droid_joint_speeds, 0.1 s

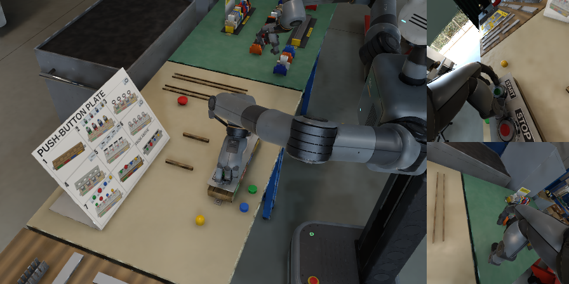R joints 116 121 -110 123 -113 83 -101, 441 -431 152, 1 -1 -100, 57 -82 1, 29, tips 17 15 108, 27 77 109, 6 44 75, -13 40 66. L joints 106 51 -108 92 -91 95 -40, 532 170 66, 0 1 -100, -11 -99 -1, 20, tips 18 -21 109, 26 -69 110, 6 -45 63, -14 -43 57. Torso joints 616. Base. Camera 455 949 991, 10 -70 -71, -99 -14 0

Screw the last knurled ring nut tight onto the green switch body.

[0.00, -0.01, 0.00, 0.00, 0.00, 0.00, 0.00, 0.71, 0.000, 0.000, 0.000, 0.000, 0.000, 0.000, 0.000, 0.000, 0.000, 0.000, 0.000, 0.000, 0.02, 0.01, 0.00, 0.00, 0.01, 0.01, -0.01, 0.79, 0.000, 0.040, 0.010, 0.000, -0.032, 0.010, 0.000, 0.000, 0.000, 0.000, 0.000, 0.000, 0.000, 0.000, 0.000, 0.00]
